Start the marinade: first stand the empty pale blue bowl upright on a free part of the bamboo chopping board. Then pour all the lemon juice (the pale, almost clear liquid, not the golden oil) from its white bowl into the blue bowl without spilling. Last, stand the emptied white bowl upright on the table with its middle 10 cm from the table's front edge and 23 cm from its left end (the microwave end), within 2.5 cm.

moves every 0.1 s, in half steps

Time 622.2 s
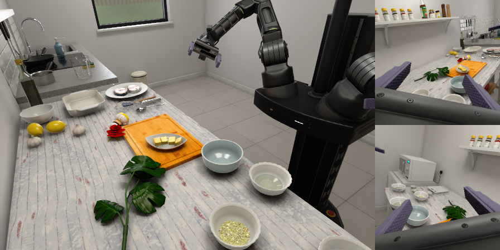C530 R514555476489507401410457507110e590510570 L600555358403507522523539589110e703512408

R500500500500500500487
R498498492501500498500
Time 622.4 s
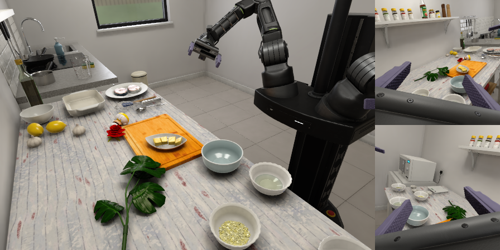C530 R514555475489507401410457507110e590510570 L600555358403507522523539589110e703512408

R496494480503502495473
R494490458505506490500
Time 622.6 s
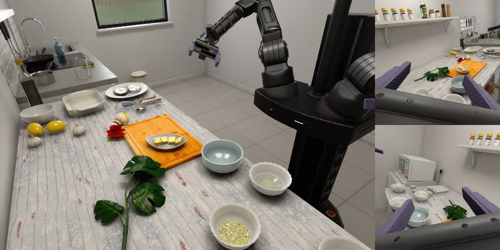C530 R513554472488509401409459507098e590509569 L600555358403507522523539589110e703512408

R492488436510508483468
R490494415514510477500
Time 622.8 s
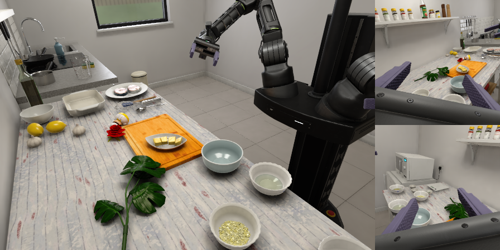C530 R512553464486514402406466508080e589506566 L600555358403507522523539589110e703512408

R489504403516512475472
R486520400515512473500
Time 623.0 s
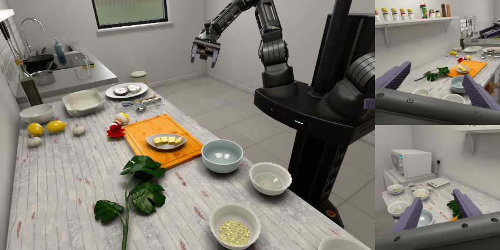C530 R511554453484522404404475510062e587502561 L600555358403507522523539589110e703512408

R487538404515512473477
R489558414515512473500
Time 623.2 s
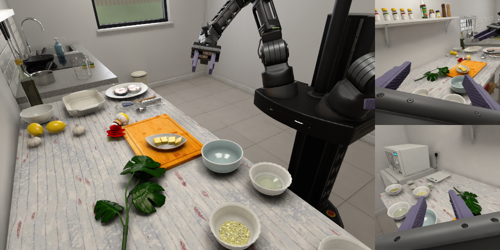C530 R510559442483529406402485513044e581497553 L600555358403507522523539589110e703512408

R490572424516512475481
R491584434516514475500
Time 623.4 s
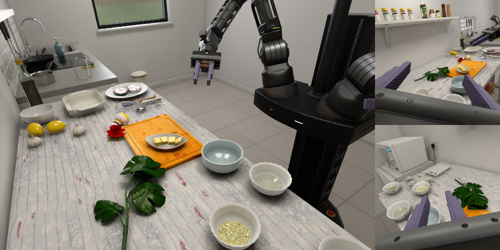C530 R509567434482537409402494517030e576492540 L600555358403507522523539589110e703512408

R492592444516514475500
R492594452516512475500
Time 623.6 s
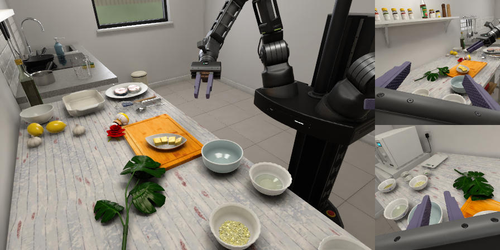C530 R508578428482544412402503521029e573488523 L600555358403507522523539589110e703511408

R495596460516512475500e475506357
R495594470516512475500e476518382
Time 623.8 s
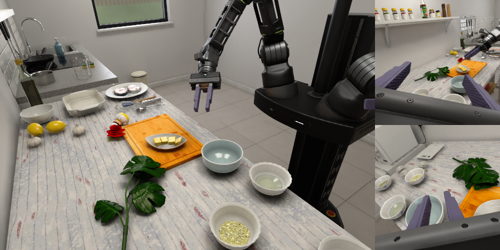C530 R508589423483551416404511526029e570489506 L600555358403507522523539589110e703511408

R497588476514512477500e476526405
R499568482510510483500e480524433
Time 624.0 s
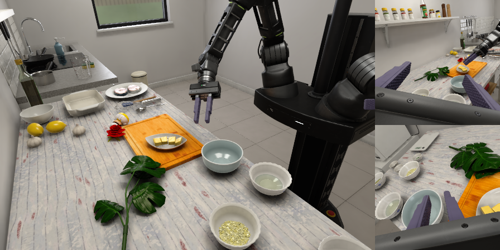C530 R508598421484557419407518531029e567492495 L600555358403507522523539589110e703511408

R501544489507506490500e486518458
R501522498505502494500e494510479
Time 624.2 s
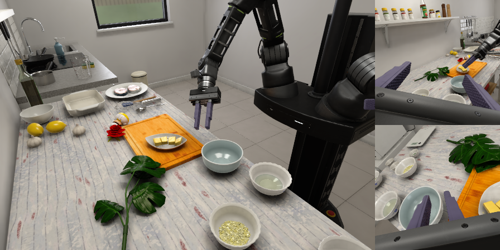C530 R508602419485559421408521533029e565494490 L600555358403507522523539589110e703511408

hold
hold
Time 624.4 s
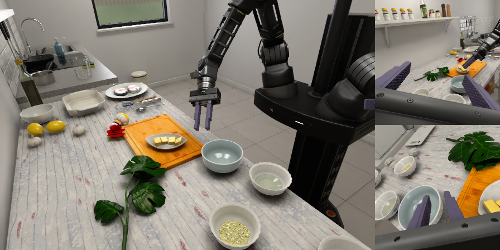C530 R508603420485559421408521533029e565494489 L600555358403507522523539589110e703512408

hold
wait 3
R499498504
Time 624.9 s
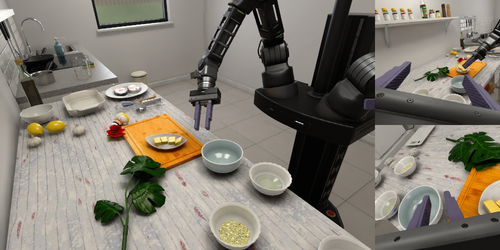C530 R508603420485559421408521533029e565494489 L600555358403507522523539589110e703512408

hold
hold
R501500502
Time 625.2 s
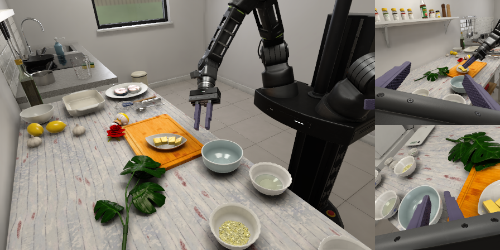C530 R507602420485559421408521533029e565494490 L600555358403507522523539589110e703512408

R502510493
R503524482
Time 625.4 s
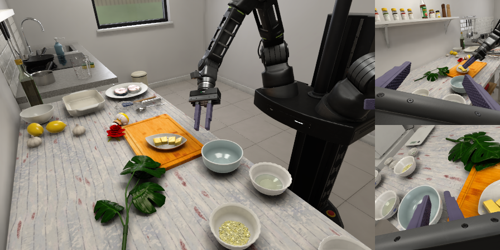C530 R508603419485559421408521533029e565495488 L600555358403507522523539589110e703512408

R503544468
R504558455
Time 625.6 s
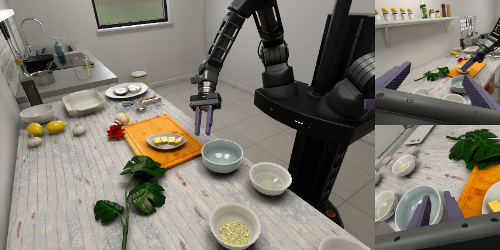C530 R508608415485559421408521533029e563498483 L600555358403507522523539589110e703511408

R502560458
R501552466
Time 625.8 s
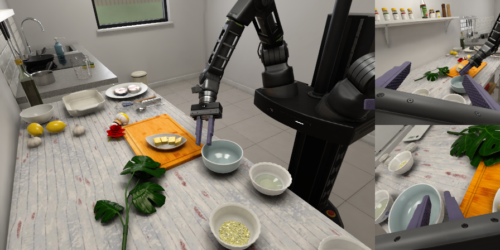C530 R508615410485560421408521533029e561503477 L600555358403507522523539589110e703511408

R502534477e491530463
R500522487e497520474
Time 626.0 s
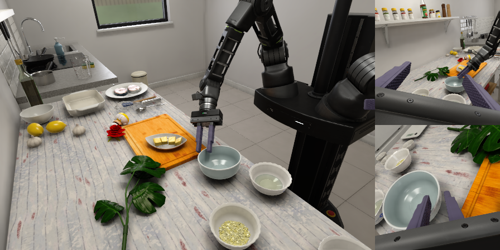C530 R508619407485559421408521533029e559506473 L600555358403507522523539589110e703511408

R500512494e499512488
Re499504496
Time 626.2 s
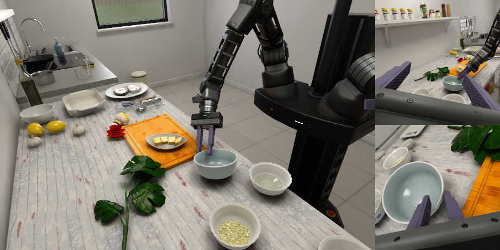C530 R508621406485559421408521533029e559508471 L600555358403507522523539589110e703512408

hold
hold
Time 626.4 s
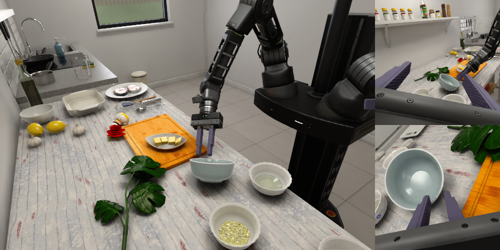C530 R508621406485559421408521533029e559507471 L600555358403507522523539589110e703511408

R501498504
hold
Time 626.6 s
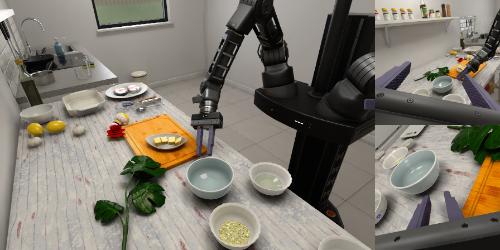C530 R508621406485559421408521533029e559507471 L600555358403507522523539589110e703511408

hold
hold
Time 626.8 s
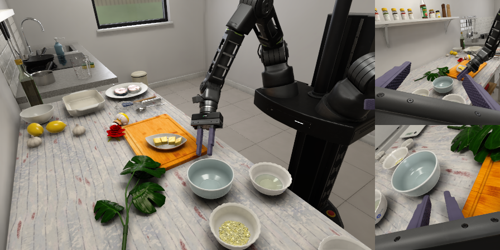C530 R508621406485560421408521533029e559507471 L600555358403507522523539589110e703511408

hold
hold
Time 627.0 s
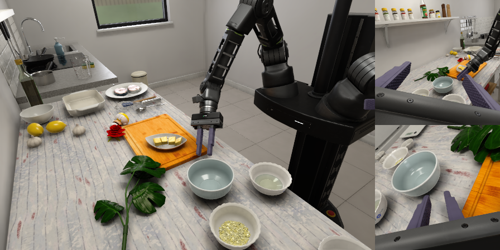C530 R508621406485560421408521533029e559507471 L600555358403507522523539589110e703511408

R500490508
R501476516
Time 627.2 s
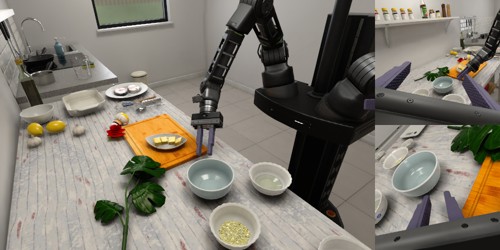C530 R508620407485560421408521533029e559507472 L600555358403507522523539589110e703511408

R500456529
R497444532498502501500
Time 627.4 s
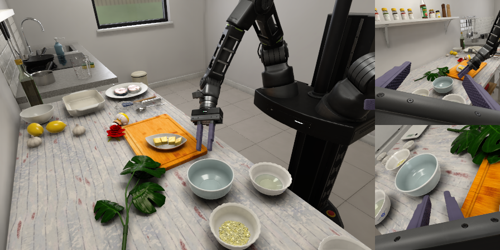C530 R508616409485559421408521533029e561503476 L600555357403507522523539589110e703511408

R483450492496512501500
R468466447496522501500e528496483
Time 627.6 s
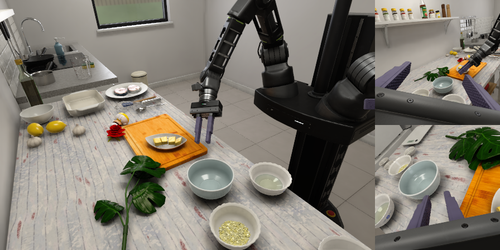C530 R507610410482558421409521536029e563500479 L600555358403507522523539589110e703511408

R462486419496526501500e528516452
R462504413496524501500
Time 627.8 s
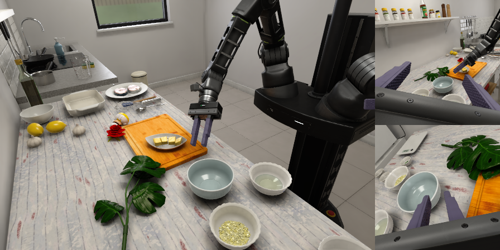C530 R502608401474557422413521545029e566501474 L600555358403507522523539589110e703512408

R468528420497518503500
R476546432499512502500
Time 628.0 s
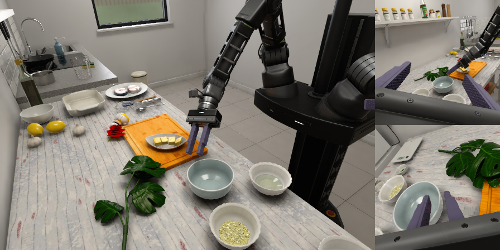C530 R499611391468556424416521550029e566506467 L600555357403507522523539589110e703512408

R484548451
R491540469
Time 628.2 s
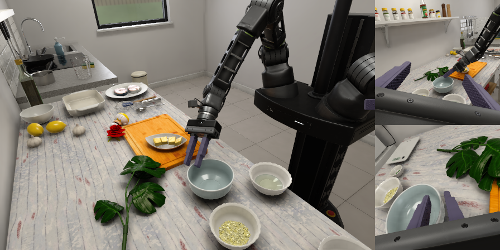C530 R497617385466556425417521552029e565512462 L600555357403507522523539589110e703512408

R496526485
R498514492
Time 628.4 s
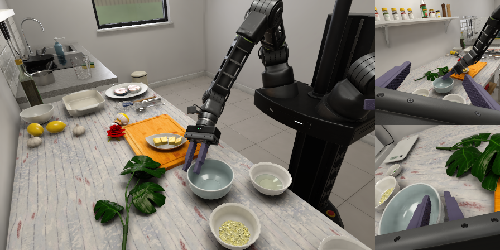C530 R496620383466556424417521552029e565515459 L600555358403507522523539589110e703512408

R499506498
hold
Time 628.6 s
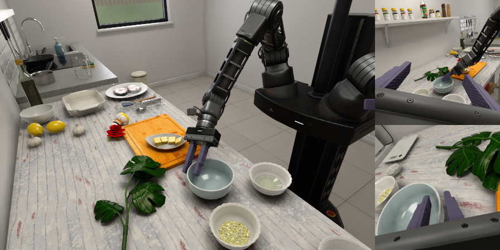C530 R496621382466556425417521552029e565516459 L600555358403507522523539589110e703512408

hold
R501498502500500500471
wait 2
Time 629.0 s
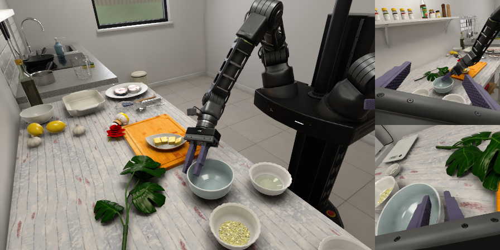C530 R496621382466556425417521552029e565516459 L600555358403507522523539589110e703512408

hold
hold
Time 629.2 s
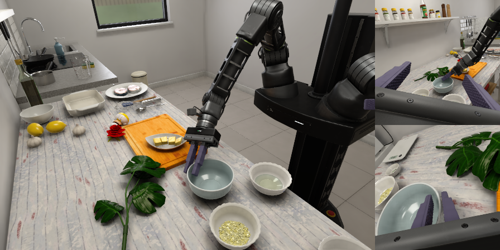C530 R496621382466556425417521552015e565516459 L600555358403507522523539589110e703512408

hold
hold
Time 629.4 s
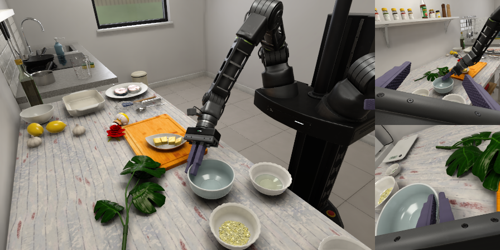C530 R496621382466556425417521552009e564516459 L600555358403507522523539589110e703512408

hold
R501498502498500501500
hold
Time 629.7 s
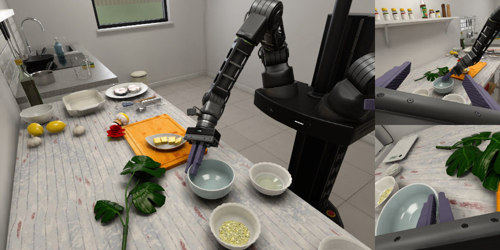C530 R496621382466556424417521552008e564516459 L600555358403507522523539589110e703512408

hold
R499488504
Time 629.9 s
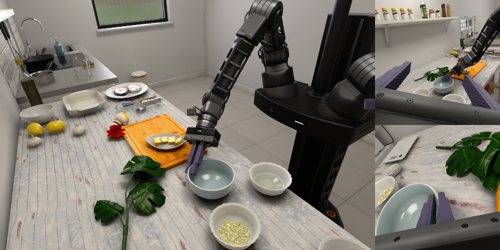C530 R496621382466556425417521552008e564516459 L600555358403507522523539589110e703512408

R499476504
R498456507e508472521
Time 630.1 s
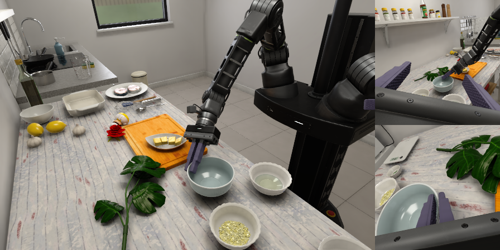C530 R496618383466556425417520552008e565514460 L599555357403507522523539589110e703512408

R499442511e508464529
R498448509
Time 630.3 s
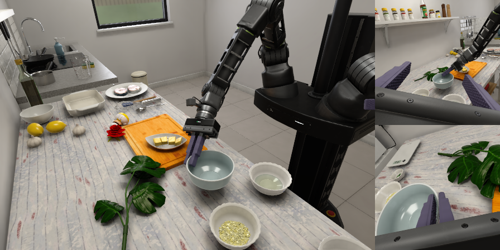C530 R495611384466556424417520552008e566510463 L600555358403507522523539589110e703512408

R498464507
R499482504
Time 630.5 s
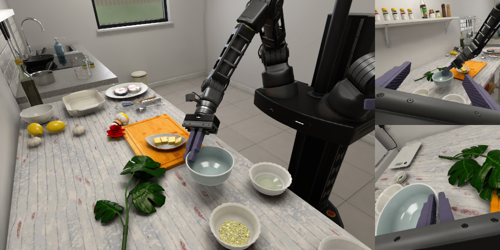C530 R495608384466556424417520552008e566508465 L600555358403507522523539589110e703511408

R501492502
hold
hold
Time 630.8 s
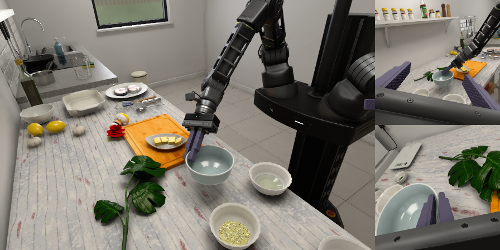C530 R495608384466556424417520552008e566507466 L600555358403507522523539589110e703511408

R496490514499502498500
R488484531499504498500
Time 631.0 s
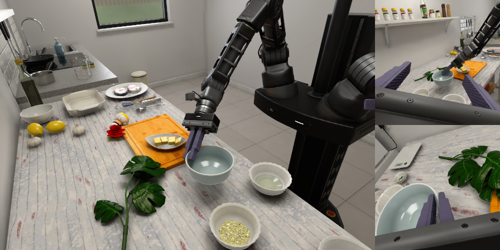C530 R495608385465556425418520553008e566507467 L600555357403507522523539589110e703511408

R478476554498506499500
R469468573498510499500
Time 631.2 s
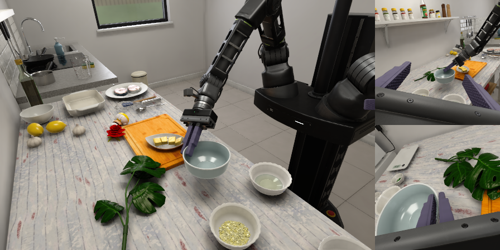C530 R492605390464556425419521555008e566504470 L600555357403507522523539589110e703511408

R463468588499512498500e498472544
R458474598500514500500e496476545
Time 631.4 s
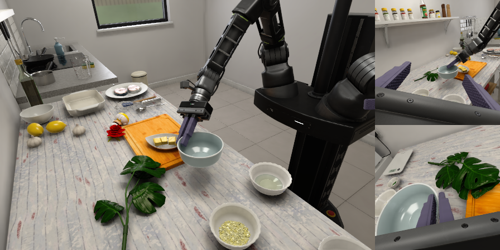C530 R488602400461556427422521559008e565501475 L600555358403507522523539589110e703512408

R456482600500514500500
R453488603499516498500
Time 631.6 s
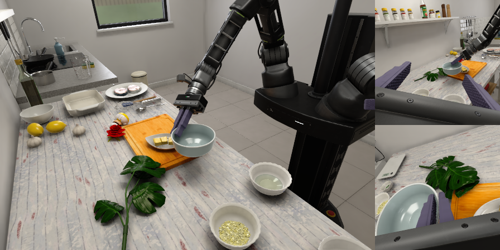C530 R483600411457556430425520563008e564499481 L600555358403507522523539589110e703512408

R454494605498516499500
R455496603498514501500
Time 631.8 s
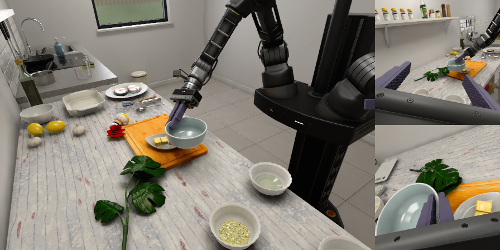C530 R478599422452556432429521567008e562497486 L600555358403507522523539589110e703512408

R455498603500514500500e484496532
R455498603499514498500e485498527
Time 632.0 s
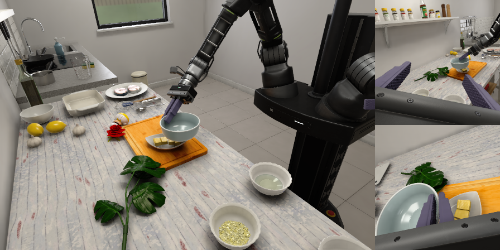C530 R472599433449556435432521571008e561497489 L600555358403507522523539589110e703512408

R455498605499514498500
R455498605498514501500
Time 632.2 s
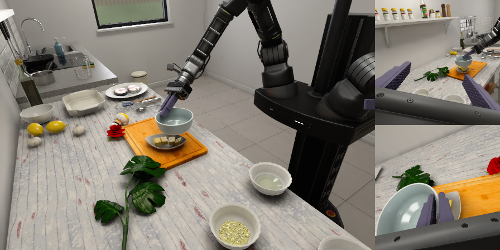C530 R469599442447556437435521573008e559497493 L600555358403507522523539589110e703511408

R455498605498514501500
R455498603500516500500
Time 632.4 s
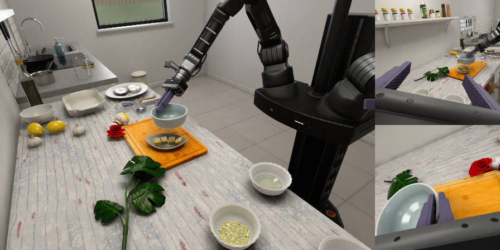C530 R462599456442556440440521577008e556497497 L599555358403507522523539589110e703511408

R455500605500516500500e480510518
R457506602500514500500
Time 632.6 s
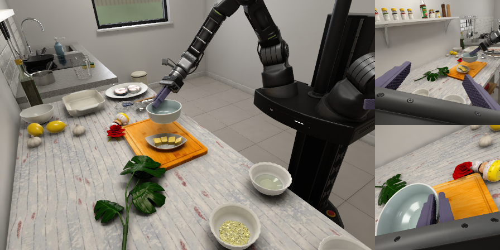C530 R457600468439556444445521581008e554498499 L600555358403507522523539589110e703512408

R460528593500512500500
R465548579498510501500
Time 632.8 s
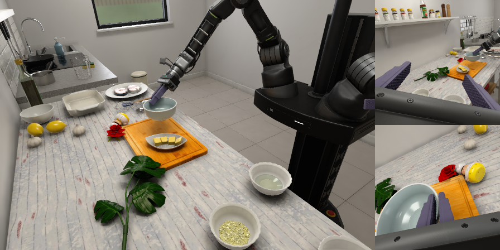C530 R452603478436556447449520583008e550501500 L600555358403507522523539589110e703512408

R477558550
R490558524
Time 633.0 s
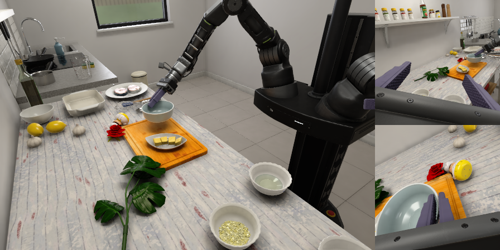C530 R449609484435556448450521584008e544506500 L599555358403507522523539589110e703512408

R498544509e470534484
R503528503
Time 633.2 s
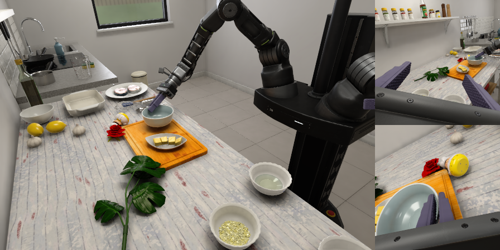C530 R449615485435556448450521584008e540510498 L599555358403507522523539589110e703512408

R502512501
hold
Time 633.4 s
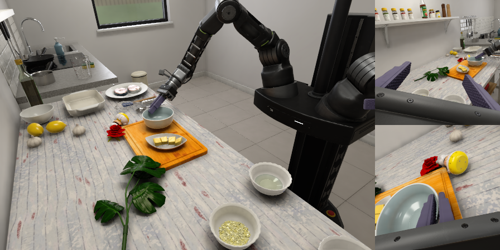C530 R449616485435556448451521584008e539512497 L599555358403507522523539589110e703511408

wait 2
R502500501500500500521
hold
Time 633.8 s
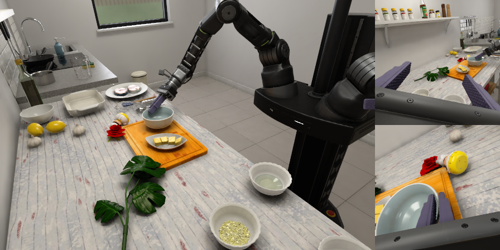C530 R449616485435556448451521584008e539512497 L599555358403507522523539589110e703512408

hold
hold
